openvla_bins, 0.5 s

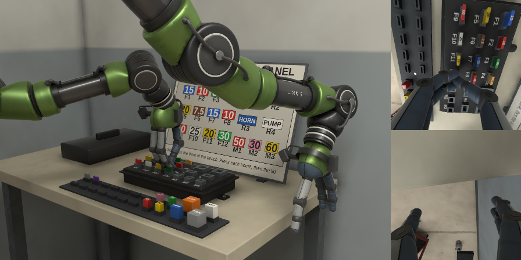R 243 175 903, 1 98 22, 66 -17 73, 126, tips 0 -75 146, 12 74 147, -12 74 147. L -64 77 1053, 2 97 22, 63 -19 75, 0, tips 0 3 144, 12 -4 146, -12 -4 145. Base. Camera 376, -1 -98 -22

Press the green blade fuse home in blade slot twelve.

128 128 128 128 128 128 255 128 128 128 128 128 128 128 128 128 128 124 127 128 128 128 0 128 128 128 128 128 128 128 128 128 128 128 128
